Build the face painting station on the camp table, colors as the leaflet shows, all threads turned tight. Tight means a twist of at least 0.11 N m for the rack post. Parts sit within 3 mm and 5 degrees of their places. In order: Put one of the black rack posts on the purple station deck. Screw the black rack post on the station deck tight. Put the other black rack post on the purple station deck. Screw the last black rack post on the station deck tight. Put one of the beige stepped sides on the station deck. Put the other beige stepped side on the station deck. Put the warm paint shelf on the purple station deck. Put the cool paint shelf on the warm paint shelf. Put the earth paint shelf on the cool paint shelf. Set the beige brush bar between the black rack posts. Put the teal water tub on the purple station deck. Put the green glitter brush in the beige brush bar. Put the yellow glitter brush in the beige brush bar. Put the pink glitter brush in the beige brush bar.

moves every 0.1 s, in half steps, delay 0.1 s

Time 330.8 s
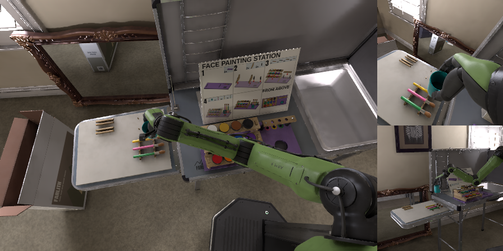C566 R461683329471595491467499594049t515515624i524578625m506579625r490543556e549672302

R530474452499494498500
R518484471
hold
hold
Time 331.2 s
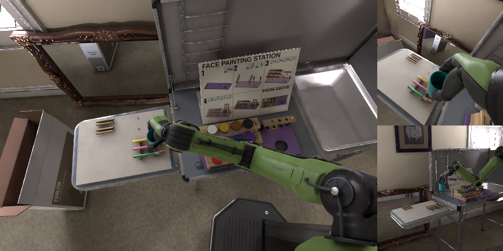C566 R468677319472595489463500593049t515515624i524578625m506579625r490543556e551674300

hold
hold
hold
hold
B495500497
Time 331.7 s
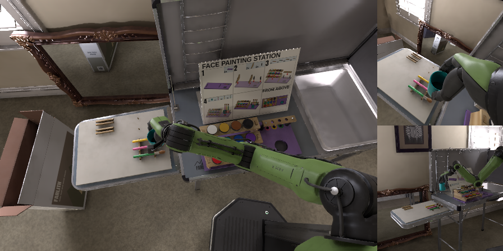C566 R468677318472595489463500593049t515515624i524578625m506579625r490543556e551674300

B486500492
Rt501529493i499485497 B474500486
B464501481
B454501475
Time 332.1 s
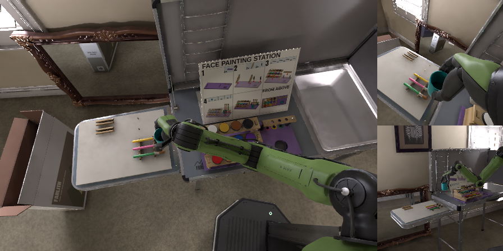C566 R476677321472596489465500594049t515515624i524578625m506579625r490543556e558674300

R504496500 B447501471
B440502469
B435502465
B430502464
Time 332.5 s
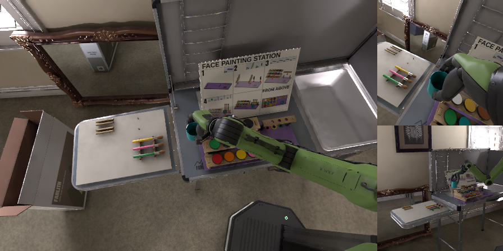C566 R508677326471595492473500596049t514515624i524578625m506579625r490543556e585674299

R503498498 B428502463
B428503461
B430503462
B433502466
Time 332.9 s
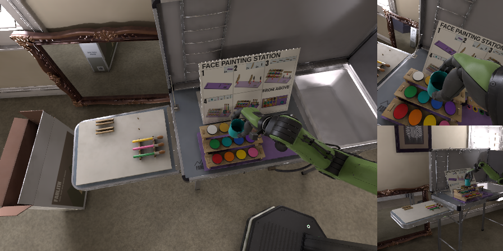C566 R550676329470595495484500599049t514515624i524578625m506579625r490543556e623674294

B438502470
B444502471
B452502474
B461501481
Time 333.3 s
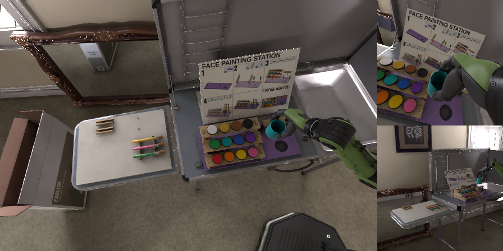C566 R585676328470595498493500600049t514515624i524578625m506579625r490543556e656674286

B471501487
R493502500 B481500492
hold
hold
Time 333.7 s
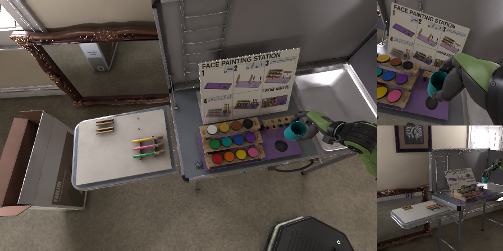C566 R600676326470595499497500600049t514515624i524578625m506579625r490543556e671674280

Rt503530494m500485497
hold
hold
hold
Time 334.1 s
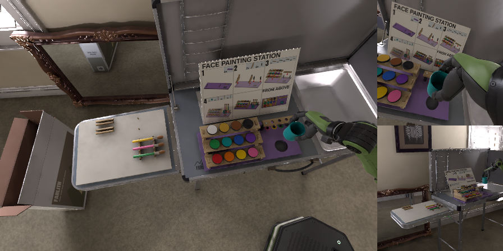C566 R599677326470595499496500600049t515514624i524577625m506579626r490543556e671674280

hold
hold
R500516500500498500500
R501536502
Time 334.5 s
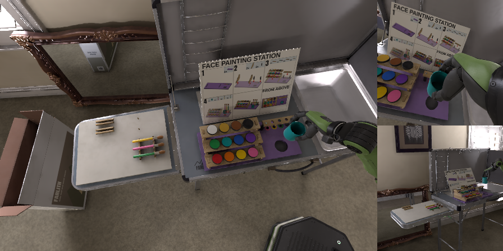C566 R599677326470595499497500600049t515514625i524577625m506579626r490543556e671674280

R503562501500496500500
R504580500500494500500t504530493
R510592497500494500500
R511588496500494500500
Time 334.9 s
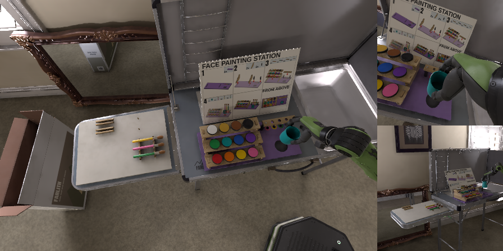C566 R600690326471596498493500600049t515514625i524577625m506579626r490543556e677677277

R510574494500494500500
R507556496500494500500
R503536498
R502520499
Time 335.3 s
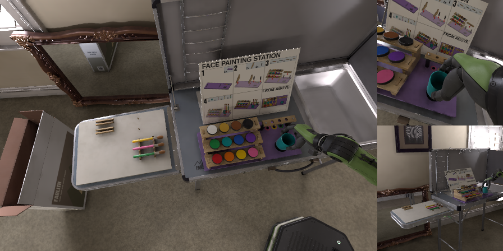C566 R602705325471596496489500599049t516514625i524577625m506579626r490543556e683681272

R500508500
hold
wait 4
Rt501530493
hold
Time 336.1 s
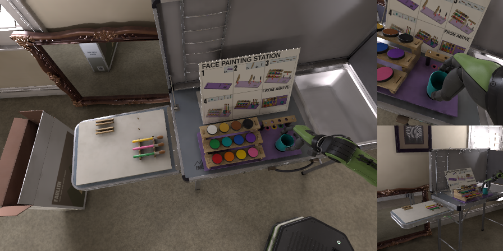C566 R602706325471596496489501599049t516514625i524577625m506579626r490543556e684681272

hold
R499500498500498500500
R499502498502496499500
R500504500
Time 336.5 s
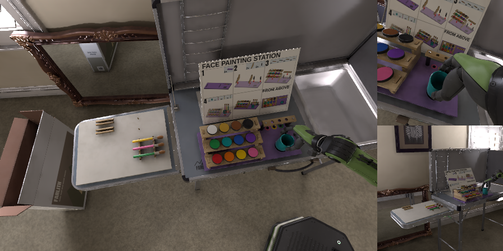C566 R602706325471596496489500599049t515514625i524577625m506579626r490543556e684681272

R502506499502498499500
R502506499502498499500
R500506500
R500508500500498500500
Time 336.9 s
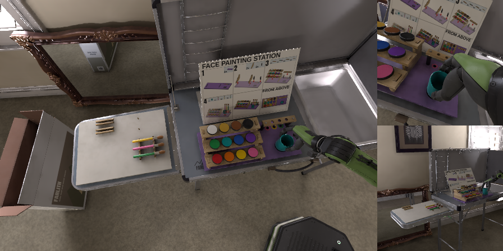C566 R602707325471596497486499599049t515514625i524577625m506579626r490543556e685682271

R499508498
R499510498
R500510500500498500500
R500510500
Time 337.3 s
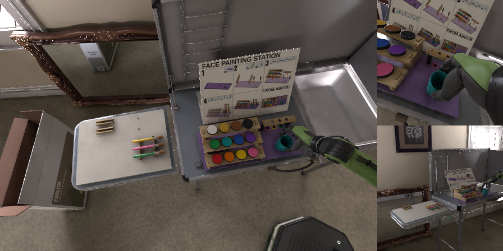C566 R602709325471596496485499599049t515514625i524577625m506579626r490543556e685682271

R500508500
R500508500
hold
R502504499
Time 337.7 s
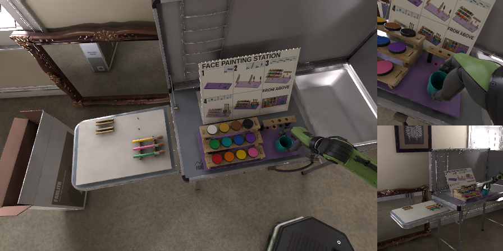C566 R602711325471596496485499599049t515514625i524577625m506579626r490543556e685682270

hold
hold
R500500500
hold
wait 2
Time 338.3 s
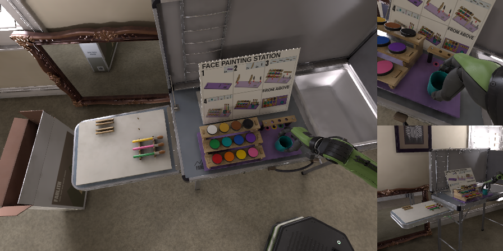C566 R602711325472596496485500599049t515515625i524578625m506579626r490543556e685682270

R500500500
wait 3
Rt501521496i499490499m499489498
Rt500506500i500497500m500497500
Rt500499500i500501500m500501500
Rt500498500i500502500m500502500
Rt500497500i500503500m500503500
Rt500495500i500504500m500504500
Rt500490500i499510500m500509500r500498505
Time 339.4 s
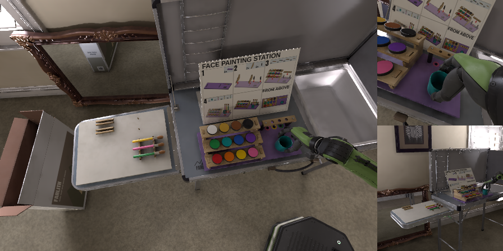C566 R602711325471596496485500599055t515512625i525580625m506582626r490543556e685682270

Rt500493500i499508500m500507500r500499505
Rr500500506
Rt500500499r500499505
R500498500t500501500r500499505
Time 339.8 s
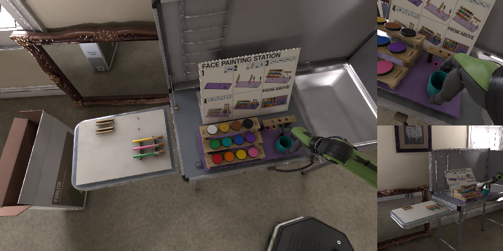C566 R602711325471596496485500599071t515503625i524589625m506590626r490542561e685682270

R500494500m500500499r500499503
R500482500500502500500
R500458500500504500500
R501438502502508499500
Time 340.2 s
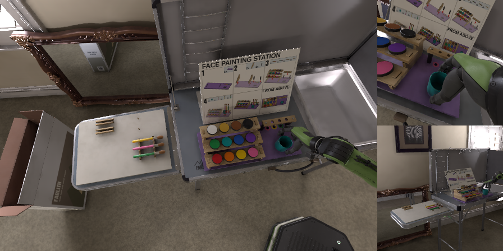C566 R602709325471596496485499599070t515504625i524589625m506590625r490541565e685682271

R509426511502510499500
R520428525503516498500
R540450548503524498500r500500501
R558474570505532497500
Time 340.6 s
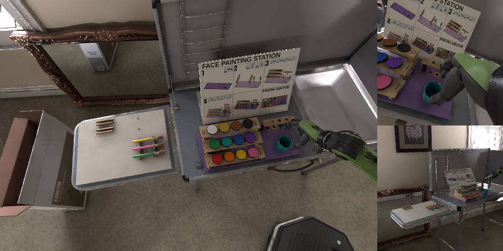C566 R604696328472596500493498600070t515504625i524589625m506590625r490541565e683679276

R571486584506536499500
R575484586509538499500
R577480582509538499500
R579474581512538500500
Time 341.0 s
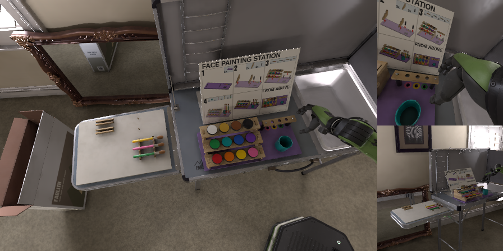C566 R617691344474596511517494598070t515504625i524589625m506590625r490541566e690672285

R577468578513536502500
R574466573513534502500
R559470556511526503500
R541478538508518502500
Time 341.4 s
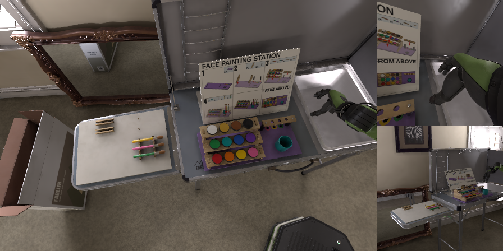C566 R632685360477594524541487590070t515504625i524589625m506590625r490541566e697664294

R522488517
R509494507
R502498499500500500500
hold
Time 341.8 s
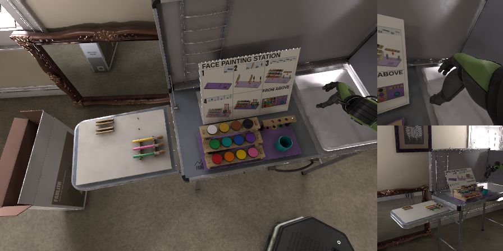C566 R638682366479593530549484586070t515504625i524589625m506590625r490541566e700661296

B501500501
R500500500500500500500 B506500506
B516500516
B527501529
B538501541
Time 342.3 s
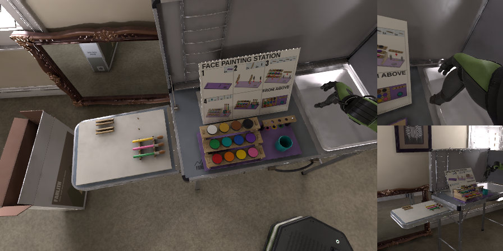C566 R633682366478593530548484586070t515504625i524589625m506590625r490541566e696661298

R491502501 B548502550
B556503557
B562504564
R496500498 B567504568
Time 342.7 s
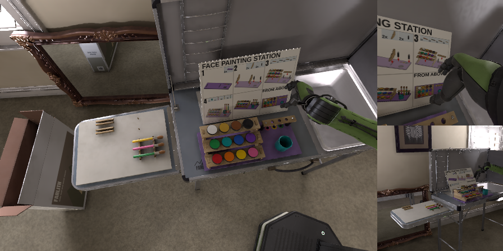C566 R593682365474593526536484592070t515504625i524589625m506590625r490541566e664661306

B570505570
B571505571
B570505569
B568504566
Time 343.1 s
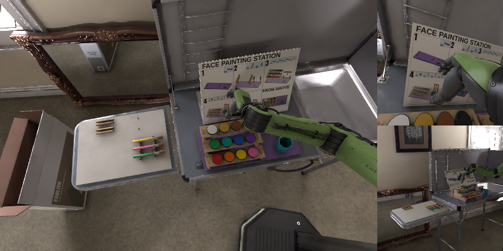C566 R532682354470593520517484597070t515504625i524589625m506590625r490541566e615661310

B563504563
B556504556
B549503549
B540502537
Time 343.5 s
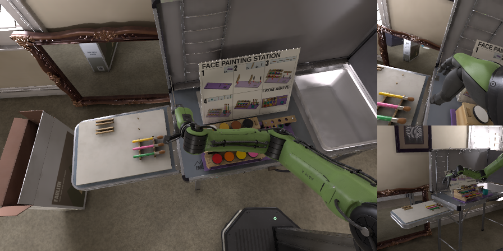C566 R480683334467593515498484599070t515504625i524589625m506590625r490541566e569661306

R504498500 B529501527
R505498501 B518501517
R507498503
hold
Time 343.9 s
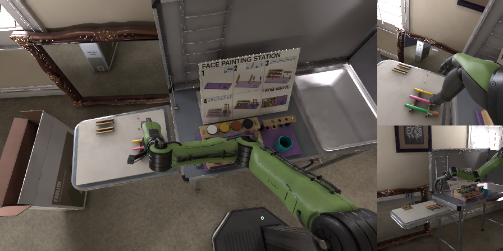C566 R456683320466593512490484598070t515504625i524589625m506590625r490541566e547661301

hold
hold
hold
hold
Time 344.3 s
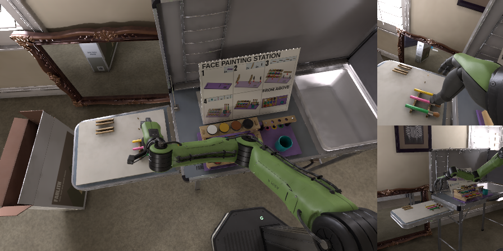C566 R456682321465593512490484598070t515504625i524589625m506590625r490541566e547661301

hold
hold
hold
Rt500498500i499503500m500493499
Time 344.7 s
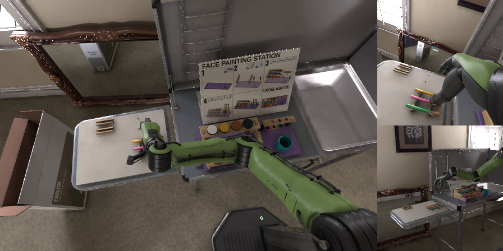C566 R456682321465593512490484598070t515504625i524589625m506590625r490541566e547661301

Rt500492500i496509500m499477490
Rt500487499i494512499m499459469
Rt500486498i494511498m500463455
Ri495507498m501480463
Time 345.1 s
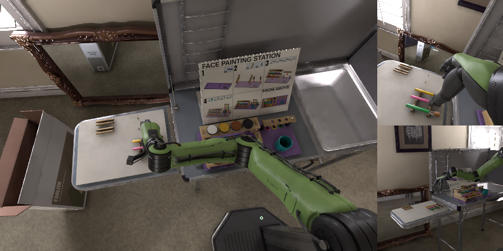C566 R456682320465593512490484598069t515497625i520598625m505564613r490541566e547661301

Ri497504499
Rm500499493
hold
Rm500500499
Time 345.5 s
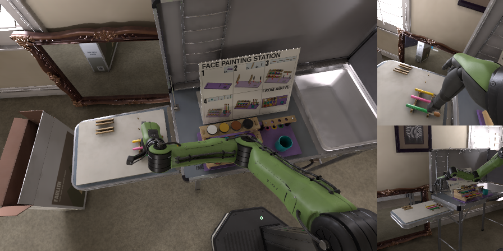C566 R456682320465593512490484598072t515488623i515606623m506544576r490541566e547661301

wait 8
R497514499498498501500t500510502i500489502
R493532500497496502500t500517502i500482502
R490558499493494504500
R488576500491494505500t500511500i500489500
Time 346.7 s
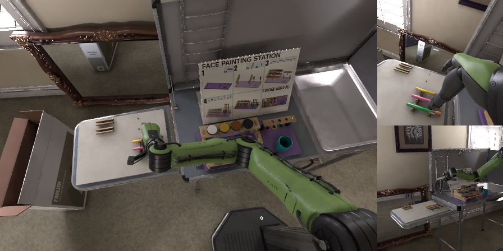C566 R455685320464593511489485598058t515496625i515595626m506544575r490541566e547662300

R490588499490492506500t500509500i500489500
R495592496491492508500t500511500i500489500
R501590495491494508500t500511500i500489500
R506586494490494506500t500509500i500488500
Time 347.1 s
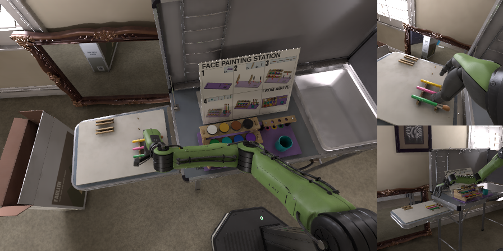C566 R453702320460592503484490598036t515511625i515580626m506544575r490541566e551667297

R506566494491496505500t500508500i500494500
R506546494493496504500t500509500i500494500
R502522496t500503499i500494499r500500499
Rt501511497i502484496m500500497r500500498
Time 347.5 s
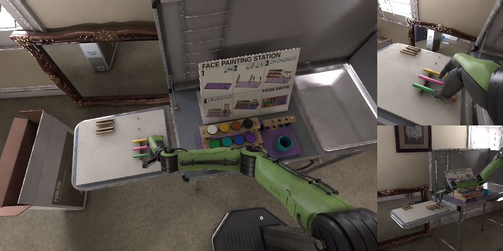C566 R454717319457590496481496598020t515522625i515570626m506544574r490541566e554670294

Rt500502499i500497499m500500499r500499500
Rt501511498i501493498m500500499r500500499
Rt499498501i498507502m500500502r500500501
Rt500502500i500499500m500500501r500501500
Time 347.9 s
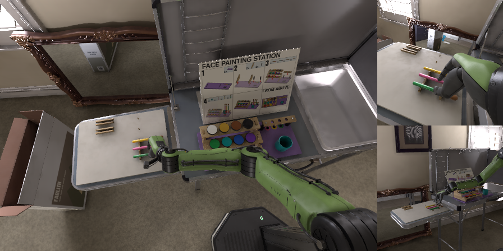C566 R454718318457590495481496598008t516529623i516561624m506544573r490540565e554670294

R500502500t499496501i499506501m500500501r500500501
R501510502499502498500i499504501
R501522502496502498500i499504501
R500534500
